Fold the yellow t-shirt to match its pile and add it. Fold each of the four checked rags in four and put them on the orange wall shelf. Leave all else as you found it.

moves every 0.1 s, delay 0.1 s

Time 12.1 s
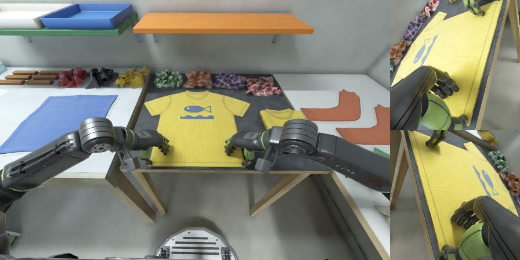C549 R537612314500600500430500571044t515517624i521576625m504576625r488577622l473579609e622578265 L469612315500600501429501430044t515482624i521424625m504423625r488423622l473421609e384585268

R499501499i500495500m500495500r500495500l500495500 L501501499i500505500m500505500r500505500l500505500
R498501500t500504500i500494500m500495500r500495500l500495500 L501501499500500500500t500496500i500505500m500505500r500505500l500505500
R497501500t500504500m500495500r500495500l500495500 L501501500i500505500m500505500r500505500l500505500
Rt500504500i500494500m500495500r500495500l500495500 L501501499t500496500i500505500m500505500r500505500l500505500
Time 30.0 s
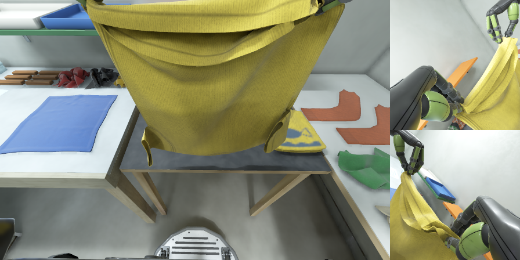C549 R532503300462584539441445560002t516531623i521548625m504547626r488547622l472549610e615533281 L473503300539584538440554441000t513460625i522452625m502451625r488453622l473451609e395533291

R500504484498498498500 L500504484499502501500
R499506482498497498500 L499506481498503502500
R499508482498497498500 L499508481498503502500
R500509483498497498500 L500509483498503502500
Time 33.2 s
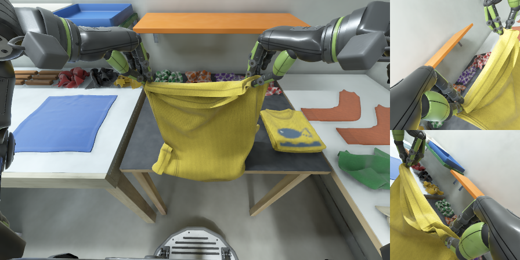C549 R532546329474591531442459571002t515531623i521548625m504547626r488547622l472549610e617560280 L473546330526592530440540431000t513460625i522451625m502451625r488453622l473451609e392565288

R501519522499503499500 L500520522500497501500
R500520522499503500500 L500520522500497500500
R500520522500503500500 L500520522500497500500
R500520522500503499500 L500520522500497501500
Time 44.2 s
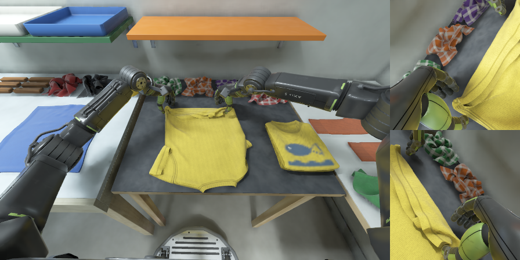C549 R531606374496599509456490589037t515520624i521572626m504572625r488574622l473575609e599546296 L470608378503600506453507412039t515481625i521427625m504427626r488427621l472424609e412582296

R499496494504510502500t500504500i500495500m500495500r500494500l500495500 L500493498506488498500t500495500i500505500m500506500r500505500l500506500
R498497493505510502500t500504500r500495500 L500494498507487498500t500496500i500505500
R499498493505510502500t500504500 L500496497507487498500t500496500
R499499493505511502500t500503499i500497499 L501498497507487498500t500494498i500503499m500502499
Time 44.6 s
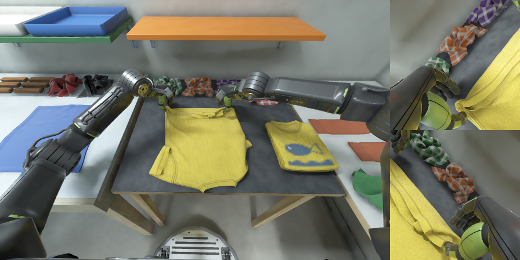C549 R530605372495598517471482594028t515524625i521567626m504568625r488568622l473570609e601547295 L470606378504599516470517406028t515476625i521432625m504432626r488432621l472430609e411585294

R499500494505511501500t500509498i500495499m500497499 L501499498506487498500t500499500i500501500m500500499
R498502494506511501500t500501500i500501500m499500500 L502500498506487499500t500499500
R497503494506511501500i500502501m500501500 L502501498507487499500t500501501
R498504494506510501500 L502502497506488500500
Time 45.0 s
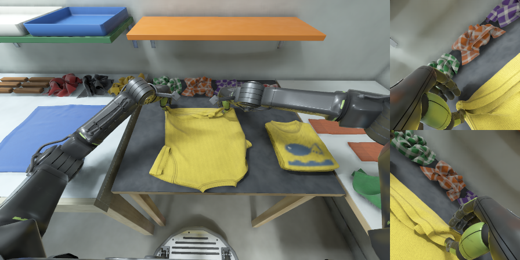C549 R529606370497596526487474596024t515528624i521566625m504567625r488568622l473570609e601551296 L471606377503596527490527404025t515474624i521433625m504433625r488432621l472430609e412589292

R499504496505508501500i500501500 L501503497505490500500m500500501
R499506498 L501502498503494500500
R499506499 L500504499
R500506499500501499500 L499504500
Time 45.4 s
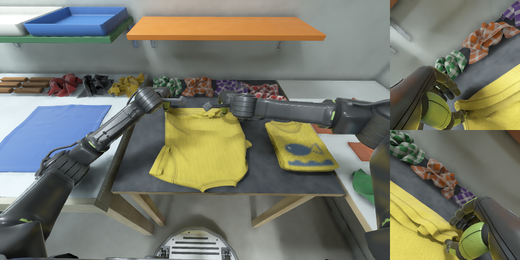C549 R529608370497595531494469595026t515527624i521567625m504568625r488568622l473570609e600554296 L471607377500595531499531405026t515474625i521433625m504432626r488432621l472430609e414592292

R500506499 L500506499
R499505499 L500507498
R499503499 L501507497
L501507496
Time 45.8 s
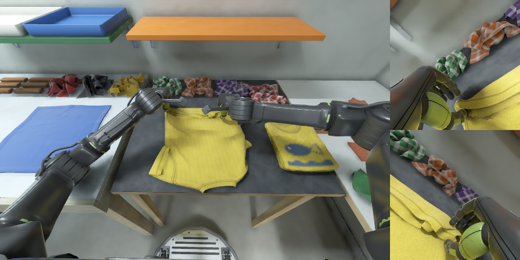C549 R529611369498595531495469595026t515527624i521567625m504568625r488568622l473570609e599555296 L470608378500595532499532405026t515474625i521433625m504433626r488432621l472430609e413592291

R499498499 L499499498500500500500
hold
L498499499500500500500
Rt500499500
hold
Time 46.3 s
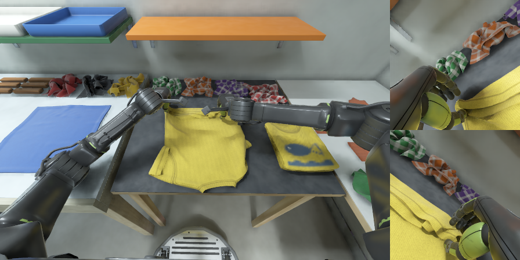C549 R529610369498595531495469595026t515527624i521567625m504568625r488568622l473570609e599555296 L470607378500595533499533405026t515474625i521433625m504433626r488432621l472430609e414592291

L499499499500500500500
Le497495502
hold
R499499499 Le495492502
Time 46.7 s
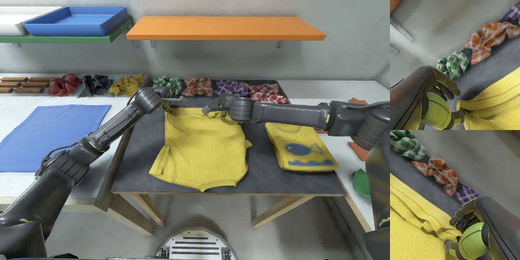C549 R529610370498595531495469595026t515526624i521567625m504568625r488568622l473570609e599555297 L470606378500594533499533406026t515474625i521433625m504433626r488432621l472430609e413591292

hold
hold
L500500499
hold
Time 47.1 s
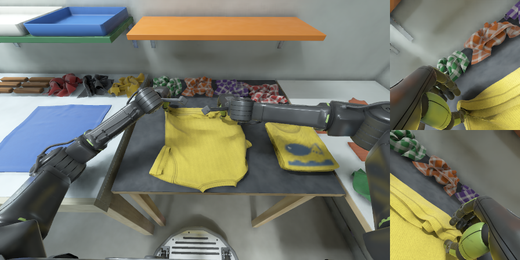C549 R529610370498595531495469595026t515526624i521567625m504568625r488568622l473570609e599555297 L470607378500595533499533405026t515474625i521433625m504433626r488432621l472430609e412589292

L500498499
Le494488504
Le488477507
Le487473507
Le490473507
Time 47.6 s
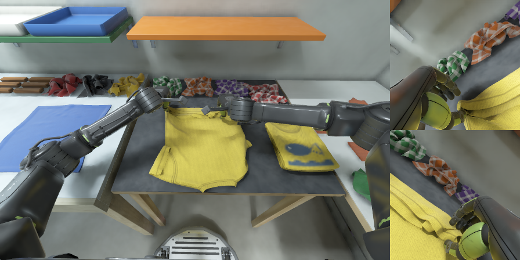C549 R529610370498595531495469595027t515526624i521567625m504568625r488568622l473570609e599555297 L470607378500595533499533405026t515474625i521433625m504433626r488432621l472430609e409582295

Le491471507
Le493473506
Le495474506
L499498500e497473506
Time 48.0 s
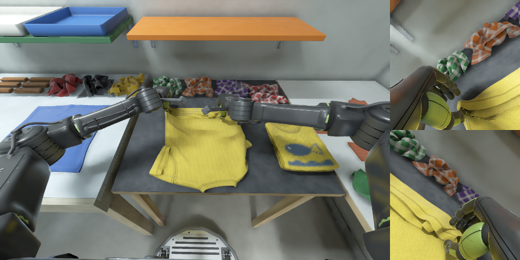C549 R529610370498595531495469595026t515526624i521567625m504568625r488568622l473570609e599555297 L470607378500595532499532405026t515474625i521433625m504433626r488432621l472430609e405570297

Le498475505
hold
Le501494502
hold
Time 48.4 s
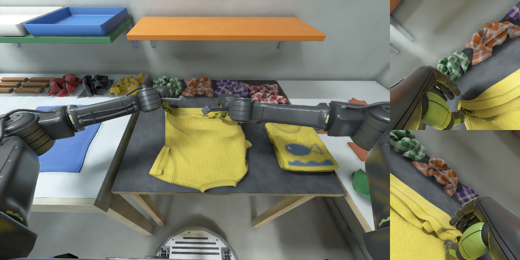C549 R529610370498595531495469595026t515526624i521567625m504568625r488568622l473570609e599555297 L470607378500595532499532405026t515474625i521433625m504433626r488432621l472430609e405563299

L500498499501500500500
hold
L500500499
L501501498
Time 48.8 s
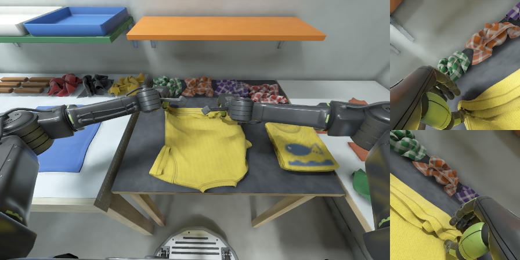C549 R529610370498595531495469595026t515526624i521567625m504568625r488568622l473570609e599555297 L470607378500594533499533406026t515474625i521433625m504433626r488432621l472430609e405563298

L501503497499500500500
L501504497
L501504497
L501504497499500500500
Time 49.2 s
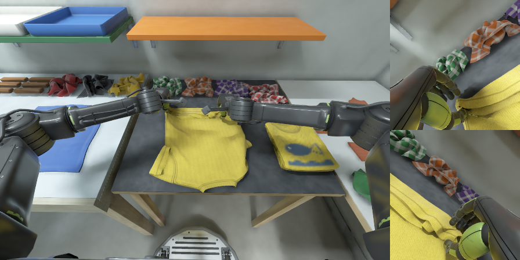C549 R529610370498595531495469595026t515526624i521567625m504568625r488568622l473570609e599555297 L471609378500595532499532405026t515474625i521433625m504433626r488432621l472430609e405564298

L501503497
hold
L500500498
hold
hold
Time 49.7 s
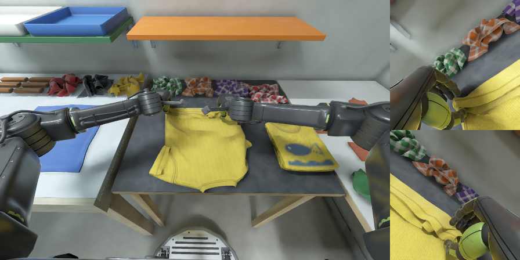C549 R529610370498595531495469595026t515526624i521567625m504568625r488568622l473570609e599555297 L471610377500595531499531405025t515473625i521433625m504433626r488432621l472430609e405564298

hold
R500499500t500504500i500495500m500495500r500494500l500495500 L500499500t500495500i500505500m500506500r500505500l500505500
R500499501 L500499501
R500499501499500500500t500504500i500495500m500495500r500494500l500495500 L500499501499500500500t500495500i500505500m500506500r500505500l500505500
R501499501t500504500i500495500m500495500r500494499l500495500 L500499501t500495500i500505500m500506500r500505500l500505500
R500499501i500495500m500495500r500494500l500495500 L500499501t500495500i500505500m500506500r500505500l500505500
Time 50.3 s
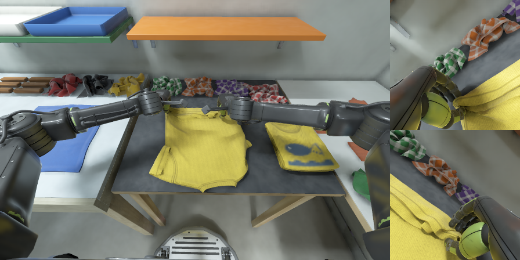C549 R529610370498595530495470595017t515530624i521562625m504562625r488562622l473564609e599555297 L471610378500595530499530405015t516468625i521438625m504439626r488438621l472436609e405564299

R500500501499500500500t500504500i500495500m500495500r500494500l500495500 L500499501499501500500t499495500i500505500m500506500r500505500l501505500
R500500501t500504500i500495500m500495500r500495500l500495500 L500500501t499495500i500506500m500506500r500505500l501505500
R500499502t500504500i500494500m500495500r500494500l500495500 L500499501t500494500i500506500m500506500r500505500l500505500
R500499502t500505500i500494500m500495500r500495500l500495500 L500499501t500494499i500506499m500507499r500505500l500505500
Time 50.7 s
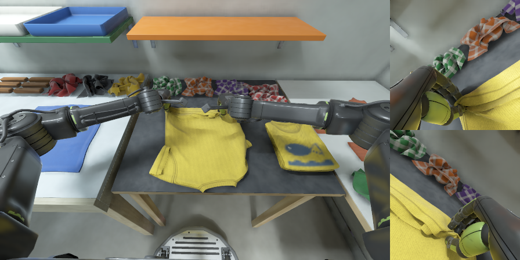C549 R529611371499596529495471596006t515534624i521556626m504556626r488554622l472557609e598555297 L471610378500596529498529404003t515463625i521445626m504447626r488445622l473443609e406564299

R500499501499500500500t500505500i500494499m500495500r500495500l500495500 L500499501499499500500t500492499i500507499m500507499r500505500l500505500
R500499501t499505500i500493499m500494500r500495500l500495500 L500500501i500507499r500505500l500505500
R500499501t499507499m500494499l500495500 L500500501499500500500t500495499m500503499r500505500l500505500
Rt500504499i499497499m500498499 Lt502481493i499510496m501507496
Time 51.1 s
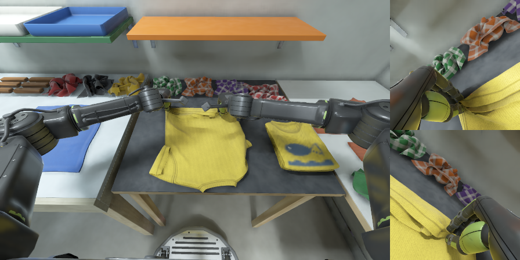C549 R529611372499596528495472596001t515536626i522552626m504551627r488547622l472551609e598554298 L471610379500596528499528404000t515463626i522447626m504450627r488451622l472449609e406564299

Rt501519494i498491497m500494497 Lt503467486i498517493m501511494
R501500500t503532486i498483493m501491495 Lt505458478i497522489m501513492
Rt505540479i498478489m501488493 Lt505462479
Ri499477489
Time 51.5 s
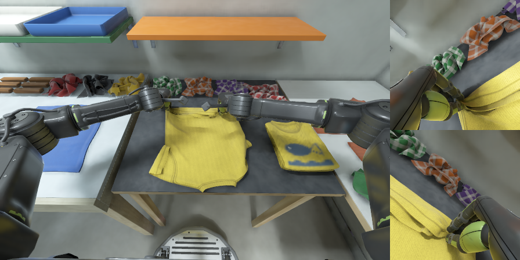C549 R529611372499596528495472596000t514538625i518552626m504550626r488547622l472549609e598554298 L471611379500596528499528404000t515457624i523446627m505456624r488453622l472451609e406564299

Lm500507496
R500499499 Lt505465480
Rm503490495
Rt505537480m503489495
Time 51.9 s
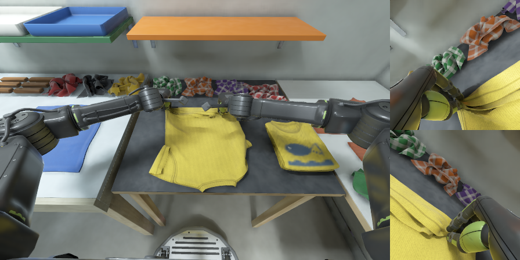C549 R529611372499596528495472596000t515540624i522552626m502549625r488547622l472549609e598554298 L471611379500596528499528404000t515456624i522445627m503457623r488453622l472451609e406564299

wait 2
Rt505538480m503489494
R500498499 L499498499
R500495500499500500500 L499496500
R501491501498500500500m501487493 L500494501499500500500
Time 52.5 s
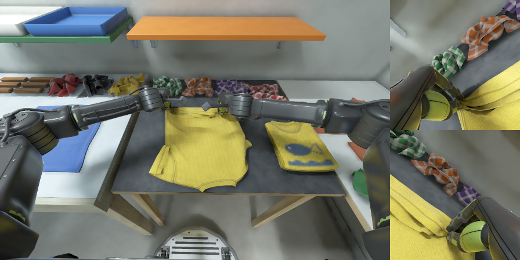C549 R529611372499596528495472596000t516540625i522553626m505550627r488547622l472549609e598554298 L470610379500596528499528404000t515456624i522445627m503457623r488453622l472451609e406564299

R502487503497500500500 L500492501497500500500
R503485504497500500500 L499490502497500500500
R503486505497500500500i497475488 L499490502497500500500
R503489506497500500500 L499492502497500500500
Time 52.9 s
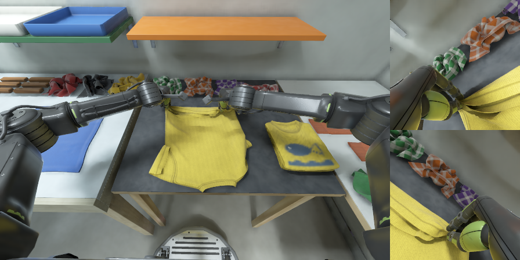C549 R530606374499597524495476597000t515541625i522553626m502549626r488547622l472549609e597550298 L470607380500597524499524403000t515456624i522445627m503457623r488453622l472451609e407561300

R504490507498500500500 L499493503498500500500
R505490509498501500500 L499494504498500500500
R506492510498501500500 L499494504497500500500
R506493512498501500500 L498495504
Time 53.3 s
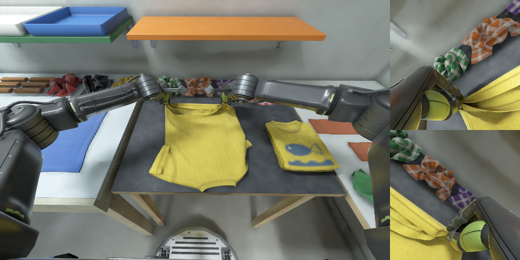C549 R532602378499598520496480598000t515541625i521553626m502549626r488547622l472549609e596548298 L470605382500598520499520402000t514456624i522445627m503457623r488453622l472451609e408560301

R507494513498502500500 L498495504498500500500
R507494513498502500500 L498496504498500500500e504494503
R507496511498501500500 L499497503498500500500
R505498508 L499498501
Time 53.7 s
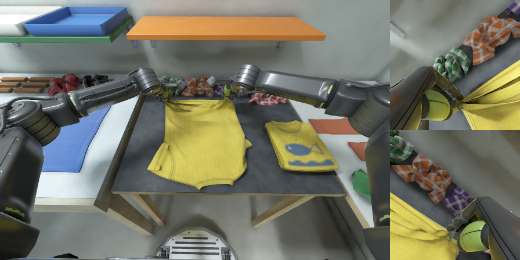C549 R535600384500599516498484599000t515541625i521553626m502549626r488547622l472549609e594547300 L469604384500599516499516401000t514456624i522445627m503457623r488453622l472451609e409557302

L499498500
R501499500
hold
L500499499
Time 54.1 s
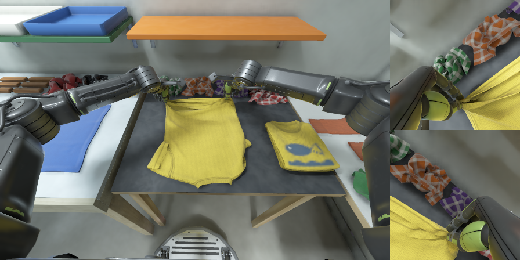C549 R536600385500599516498484599000t515541625i521553626m502549626r488547622l472549609e593547300 L469603384500599516499516401000t514456624i522445627m503457623r488453622l472451609e409557302

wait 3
R501500502499501500500 L500499499499500500500
R502500505498502500500 L500500500498500500500
R503501509498502500500 L500501500497500500500
R504502511497503500500 L500501500497500500500
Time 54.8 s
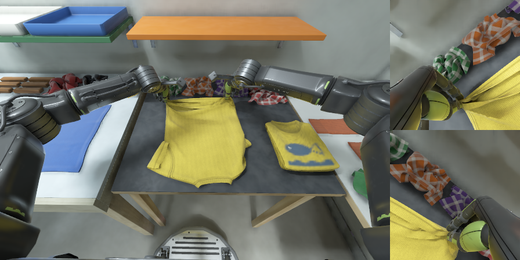C549 R536600387500599514499486599000t515541625i521553626m502549626r488547622l472549609e591547301 L469604384500599514499514401000t514456624i523445627m503457623r488453622l472451609e411557303

R504503512496504500500 L500501500496500500500
R504503511497504500500 L500502500496500500500
R504504511497504500500 L500503500496500500500
R504505511497504500500 L500503500496500500500
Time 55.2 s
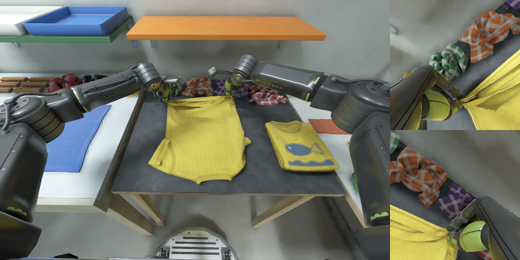C549 R538602392500600508505492600000t515541625i521553626m502549626r488547622l472549609e585548304 L469605385500600507499507400000t514455624i523445627m503457623r488453622l472451609e413557303

R504505510497504500500 L500503500496500500500
R503506509497504500500 L500504500495500501500
R503507509498504500500 L500504501495500501500
R504508508498504500500 L500504501496500500500
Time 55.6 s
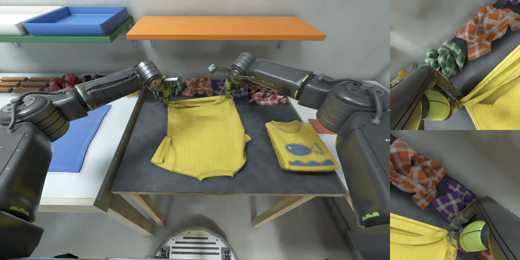C549 R539606397500600503511497599000t515541625i521553626m502549626r488547622l472549609e579550306 L470607385500600500499500400000t514455623i523445627m503457623r488453622l472451609e416557305

R504509508498505500500 L500505500496500500500
R503509507499505500500 L500506500496500500500
R503508506499504500500 L499505500497500500500
R503506504 L499503500497500501500
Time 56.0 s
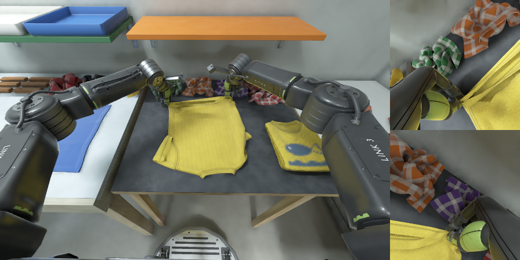C549 R540610400499600500517500598000t515541625i521553626m502549626r488547622l472549609e572553307 L470610385500600495499495400000t514454623i523444627m503457623r488453622l472451609e418558306

R502503501500501499500
hold
hold
hold
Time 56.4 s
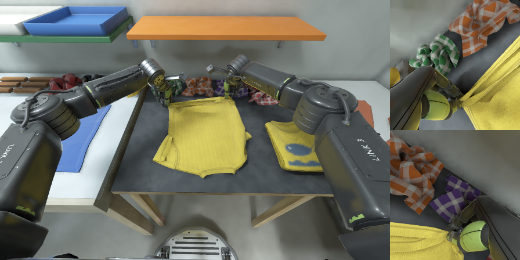C549 R539610401500600500518500598000t515541624i521553627m502549626r488547622l472549609e571553308 L470610386500600493499493400000t514454623i523444627m503457623r488453622l472451609e419558306

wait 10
Rm503489493 L499500499t505468482i496525489
R501499498t503526488i498483493m502495496r499505500l499504500 L500500499501500500500t504479489i497517493m501500499r499496500l499495501
Rt501504497i500502499m501508499r499512500l499511501 Lt502502499i498501498m500487502r499491501l499488501
R501499498t500488500i500510499m501512499r500516501l500518501 L500499498t501518501i498490499m500482502r500483500l500483500
R501499498501500500500t501485500i502514500m501515499r500517501l501515500 Lt500521502i498487499r500485501l501485500
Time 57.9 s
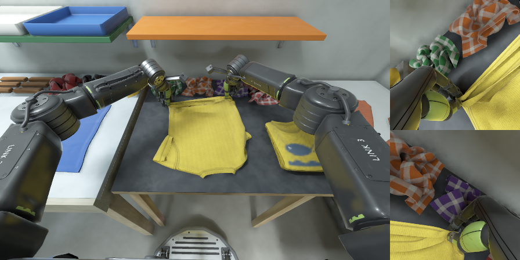C549 R540610401500600500518500598007t515536624i521559626m503558625r487560622l471563610e571553308 L470610386500600494499494400006t516462623i521439626m504443625r487440622l472437610e419558306

R499498498t500484501i501512499m502512500r501508499l501508499 L501498498501500500500t499520501i499491498m500486501r501490499l501492499
R498497498501500500500t500493500i500505499m501506500r500504499l501504499 L503498499t500507500i500497499l501496499
R498497498t500499500i500500499 L502498499501500500500t500501500i500502500r500498499
R499495497501499500500 L502495499t500498500r500499500l500499500
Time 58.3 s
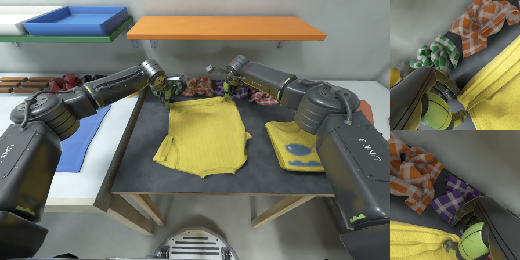C549 R539610400500600501518499598026t515526624i521567625m504567625r487566622l473569609e572553308 L471610386500600495499495400026t515474624i521433626m504433625r488433621l473431609e419558306

R499492497501498500500 L501492498502500500500i500501500
R500487497501497500500 L501488497503500500500
R500484495501496500500 L501485497503500500500
R500484494501496500500 L502484497503500500500
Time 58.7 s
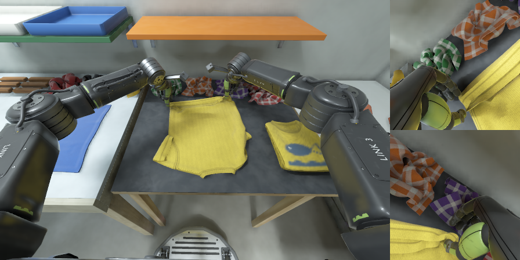C549 R539605400500600503514497599025t515527624i521567625m504567625r487566622l473569609e575550307 L471606385500600498499498400025t515473624i521434625m504433625r488433621l472431609e417557305

R500486493501496500500 L501486497e500492501
R500487492500496500500 L501487497501500500500
R501487491499497500500 L502487496
R501488489498497500500 L502488493
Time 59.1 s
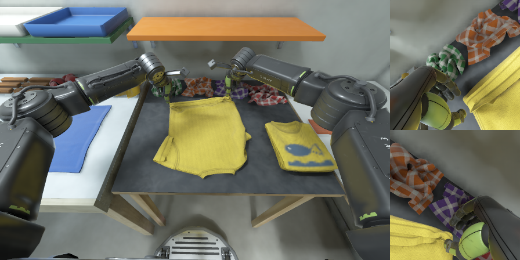C549 R539601397500600503509497600025t515527624i521567625m504567625r487566622l473569609e579548306 L472601384500600500499500400025t515473624i521434625m504433625r488433621l472431609e416554305

R501488488498497500500 L502489493
R500490489498497500500 L502491494
R501494492 L502494495
R500497495 L501496497
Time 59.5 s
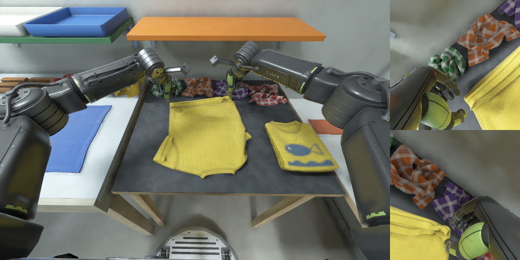C549 R539597393500600500505500600025t515527624i521567625m504567625r487566622l473569609e583546304 L473597382500600500499500400025t515473624i521434625m504433625r488433621l472431609e415553305

R500498498500499500500 L500498498
hold
hold
R502497492500499500500t500497500i500503500m500502500r500503500l500503500 L500496490500502500500t500507500i500493500m500494500r500493500l500493500
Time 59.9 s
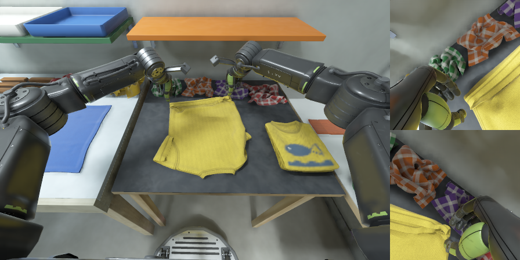C549 R539597392500600500504500600025t515527624i521567625m504567625r487566622l473569609e583545304 L473597382500600500499500400025t515473624i521434625m504433625r488433621l472431609e415553305

R503494485500497500500 L500494481500505500500t500513500i500487500m500487500r500488500l501489500
R505489477500494500500l500502500 L500491471500509500500r500488500
R505487471500492500500r500501500 L501490464500511500500r500493500l500493500e478495489
R506488469500491500500 L501491461500512500500
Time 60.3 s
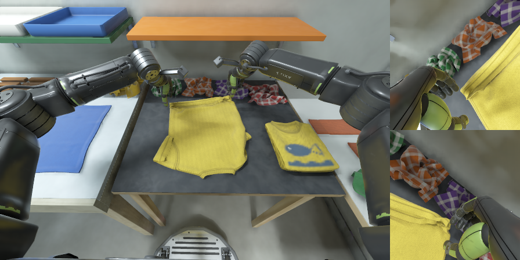C549 R541593384500600500496500600030t515524624i521569625m504569625r487569622l473572609e593543300 L473594371500600501487501401049t515485624i521421625m504421625r488421621l473420609e407551301

R506490469500491501500 L501493461499512500500
R507490469500492501500 L501495462499512500500
R506492469500492500500 L501497463499513500500
R506493469499492500500 L502499464499513500500
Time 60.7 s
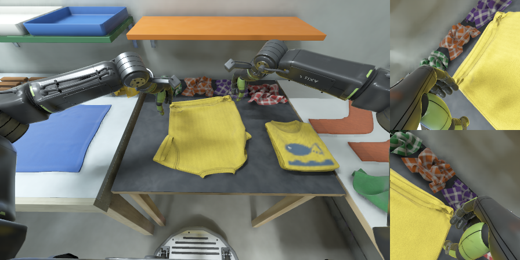C549 R544589369500600501482499598030t515524624i521569625m504569625r487570622l473572609e604542292 L473592353500600501467501406050t515486624i521421625m504420625r488420621l472418609e398551295

R506493469499492500500e520496483 L501500464500513500500
R506494469500492500500e519495482 L501503464500513500500
R506495469500492500500 L501504465499514499500
R507497468499493500500 L501507466499514500500e487502487
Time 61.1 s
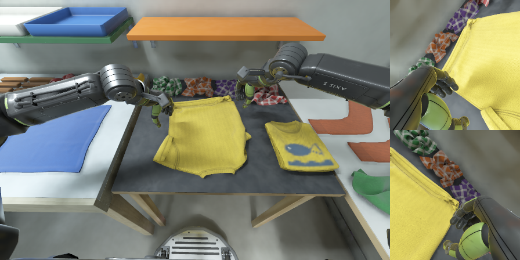C549 R547588356500600501471499596030t515524624i521569625m504569625r487570622l473572609e613540284 L474593338500600501449501414050t515486624i521421625m504420625r488420621l472418609e391552289

R507496469500493500500 L502508467500514500500e488502487
R506497469500493500500 L502512467499514500500e488505487
R506497470499493500500 L501513468499513500500e488504487
R505499475499494500500 L501512474499511500500e491505490
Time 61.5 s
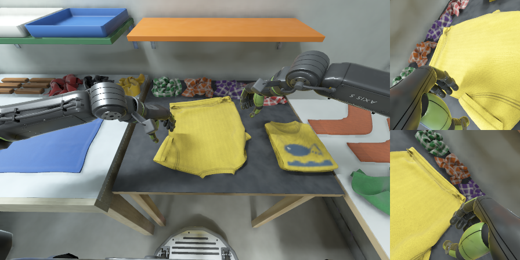C549 R550587343500600500462500592030t515524624i521569625m504569625r487570622l473572609e621541276 L474599324500600501433500426050t515486624i521421625m504420625r488420621l472418609e386554283

R504498482500496500500 L501507482500508500500
R502498491500498500500 L500504491500504500500
hold
hold
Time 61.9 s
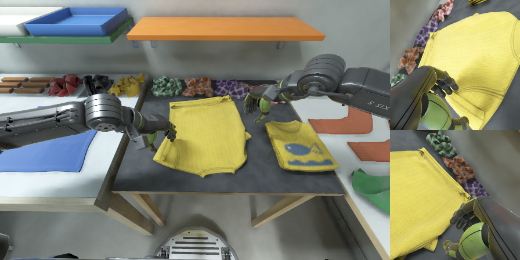C549 R550587340500600500459500591030t515524624i521569625m504569625r487570622l473572609e623542272 L475601321500600500429500430050t515486624i521421625m504420625r488420621l472418609e384555282

L500499499
hold
R499499498
R498499496498500502500
